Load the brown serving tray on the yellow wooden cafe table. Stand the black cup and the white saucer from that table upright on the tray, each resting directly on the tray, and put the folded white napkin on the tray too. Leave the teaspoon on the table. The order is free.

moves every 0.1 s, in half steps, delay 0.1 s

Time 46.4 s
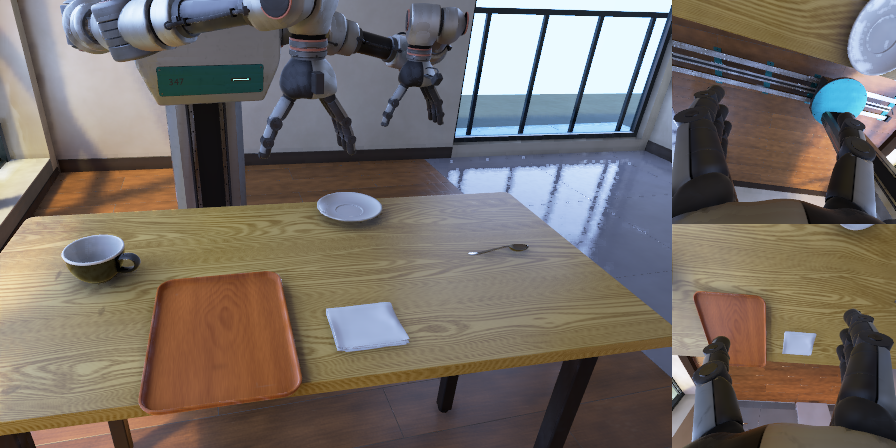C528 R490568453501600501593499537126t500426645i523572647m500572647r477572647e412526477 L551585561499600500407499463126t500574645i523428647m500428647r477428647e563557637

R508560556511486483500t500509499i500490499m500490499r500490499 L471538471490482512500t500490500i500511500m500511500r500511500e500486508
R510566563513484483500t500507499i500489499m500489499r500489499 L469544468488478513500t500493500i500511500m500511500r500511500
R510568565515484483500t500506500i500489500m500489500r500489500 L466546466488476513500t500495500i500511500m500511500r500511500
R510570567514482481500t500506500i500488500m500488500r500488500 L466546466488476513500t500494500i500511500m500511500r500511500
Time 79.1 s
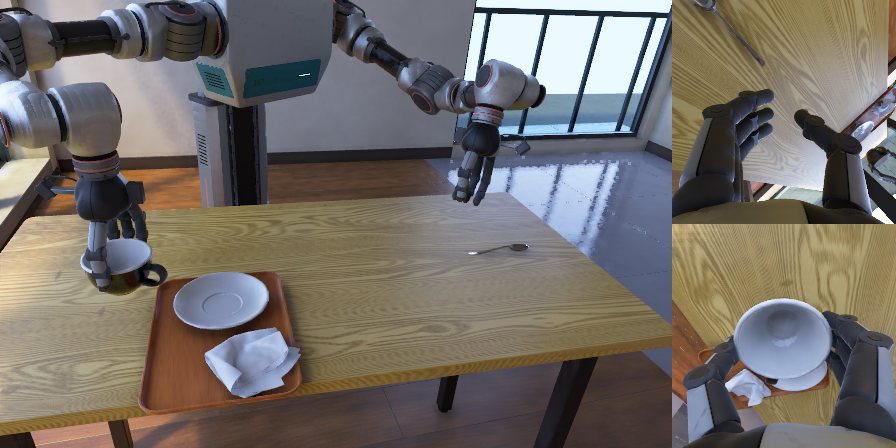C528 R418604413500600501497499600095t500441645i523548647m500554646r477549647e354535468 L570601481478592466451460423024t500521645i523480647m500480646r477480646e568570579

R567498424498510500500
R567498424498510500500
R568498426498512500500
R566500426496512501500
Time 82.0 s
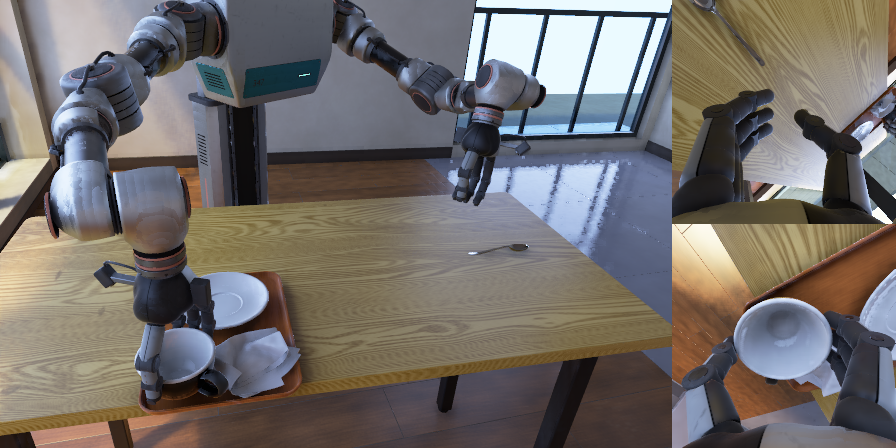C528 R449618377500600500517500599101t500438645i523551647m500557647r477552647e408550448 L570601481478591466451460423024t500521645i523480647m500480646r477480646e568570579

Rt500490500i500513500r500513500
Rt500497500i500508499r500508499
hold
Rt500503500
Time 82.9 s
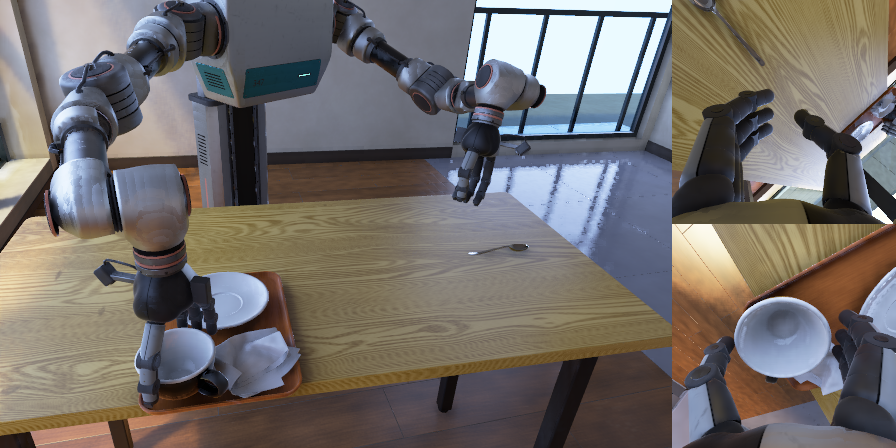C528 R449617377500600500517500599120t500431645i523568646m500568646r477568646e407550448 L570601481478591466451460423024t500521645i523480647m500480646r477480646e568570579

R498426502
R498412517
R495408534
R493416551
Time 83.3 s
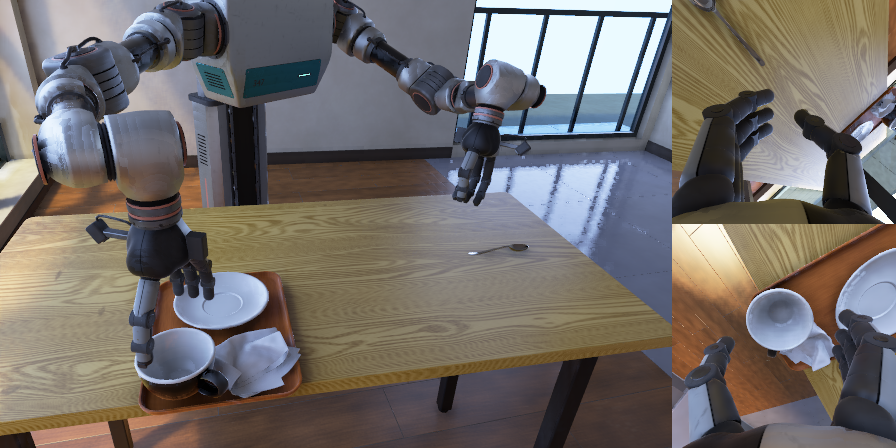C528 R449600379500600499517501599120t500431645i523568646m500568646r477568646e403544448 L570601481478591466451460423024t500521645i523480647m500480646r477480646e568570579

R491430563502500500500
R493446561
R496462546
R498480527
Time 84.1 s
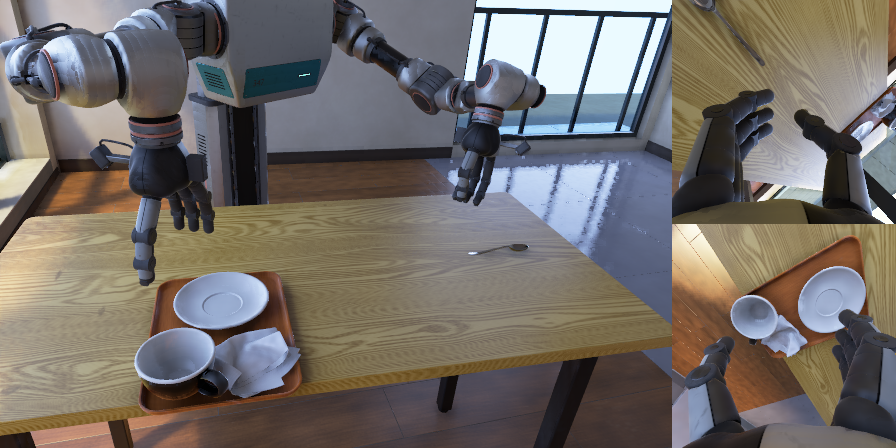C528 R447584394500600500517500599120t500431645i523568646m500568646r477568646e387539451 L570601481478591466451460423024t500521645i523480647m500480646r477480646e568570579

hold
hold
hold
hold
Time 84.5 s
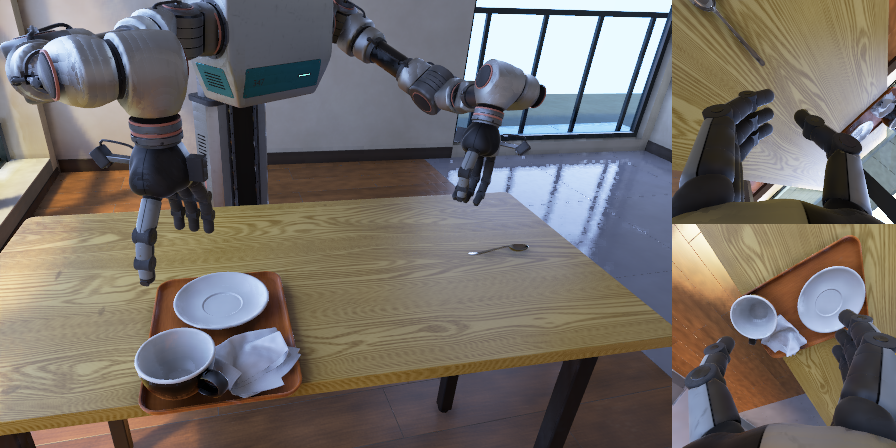C528 R447584394500600500517500599120t500431645i523568646m500568646r477568646e387539450 L570601481478591466451460423024t500521645i523480647m500480646r477480646e568570579

hold
hold
hold
hold
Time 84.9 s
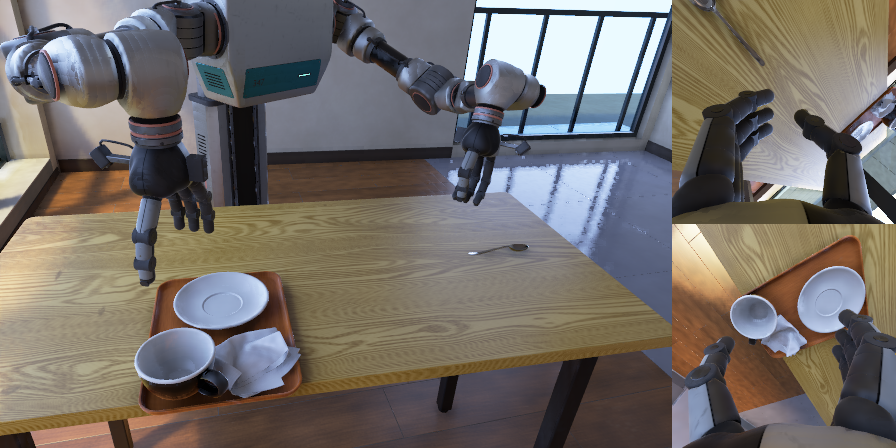C528 R447584394500600500517500599120t500431645i523568646m500568646r477568646e387539450 L570601481478591466451460423024t500521645i523480647m500480646r477480646e568570579

done
